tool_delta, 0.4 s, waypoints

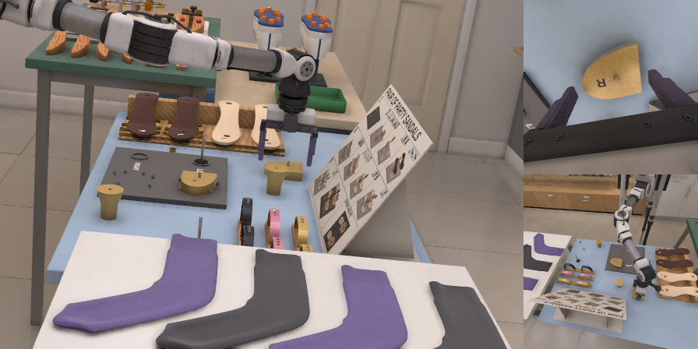R 132 643 1913, 0 100 0, 100 0 -4, 104. Base. Camera 687, 4 34 94, 99 -12 0

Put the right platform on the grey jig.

R500500524500500500474
